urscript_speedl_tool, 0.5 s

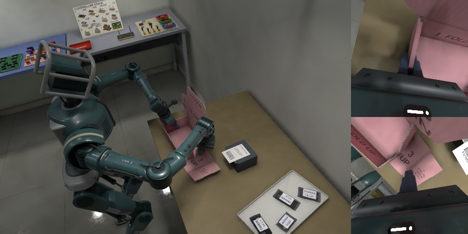R -6 1002 835, -15 98 12, 98 17 -11, 0. L -128 1077 1116, 38 91 18, 40 1 -91, 9. Base. Camera 1113, -8 67 74, 99 12 0

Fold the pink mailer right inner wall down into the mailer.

speedl(in_tool([-0.080, 0.056, -0.005, 0.18, 0.18, 0.70]), a=5) # right
rq_move(254) # right
speedl(in_tool([-0.001, 0.001, 0.002, 0.00, 0.00, 0.00]), a=5) # left
rq_move(255) # left
set_base([0.000, 0.000, 0.000])
